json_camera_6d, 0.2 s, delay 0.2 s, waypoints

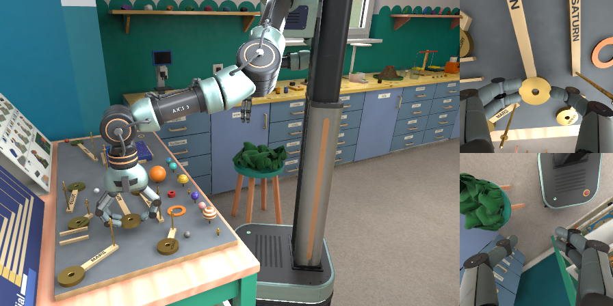R 81 -170 1503, -1 91 42, -22 41 -88, 59, tips 0 -39 146, 12 38 146, -12 38 146. L -225 159 736, -1 92 39, 96 -11 27, 39, tips 0 28 130, 12 -28 131, -12 -28 130. Base. Camera 477, 1 -92 -39
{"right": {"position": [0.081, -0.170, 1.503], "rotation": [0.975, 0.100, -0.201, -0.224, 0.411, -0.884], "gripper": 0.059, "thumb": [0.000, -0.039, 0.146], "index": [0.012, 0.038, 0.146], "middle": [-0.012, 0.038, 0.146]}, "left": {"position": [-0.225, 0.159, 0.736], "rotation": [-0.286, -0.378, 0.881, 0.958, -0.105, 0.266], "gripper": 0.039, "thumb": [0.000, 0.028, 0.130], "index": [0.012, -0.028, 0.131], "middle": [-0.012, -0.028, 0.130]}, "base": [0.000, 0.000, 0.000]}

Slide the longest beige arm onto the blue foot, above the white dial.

{"right": {"position": [0.082, -0.170, 1.504], "rotation": [0.975, 0.099, -0.201, -0.224, 0.415, -0.882], "gripper": 0.060, "thumb": [0.000, -0.039, 0.146], "index": [0.012, 0.038, 0.146], "middle": [-0.012, 0.038, 0.146]}, "left": {"position": [-0.234, 0.077, 0.724], "rotation": [-0.385, -0.363, 0.848, 0.923, -0.143, 0.357], "gripper": 0.024, "thumb": [0.000, 0.010, 0.121], "index": [0.012, -0.015, 0.125], "middle": [-0.012, -0.015, 0.125]}, "base": [0.000, 0.000, 0.000]}
